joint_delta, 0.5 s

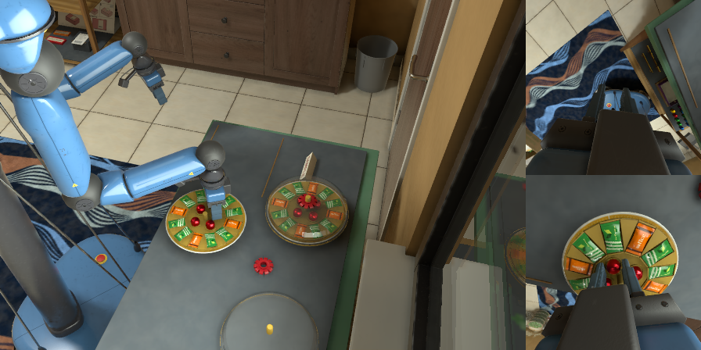R joints 15 -6 106 0 -101 4, 387 -300 69, -1 0 -100, -33 -94 0, 31. L joints -5 -3 112 0 -97 2, 456 180 120, 21 -3 -98, -5 -100 2, 30. Torso joints 745. Base. Camera -1 -1115 1211, 37 55 -74, 83 -56 0

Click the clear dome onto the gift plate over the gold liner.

R661535566491426428499 L500500500500500500500 B500500500
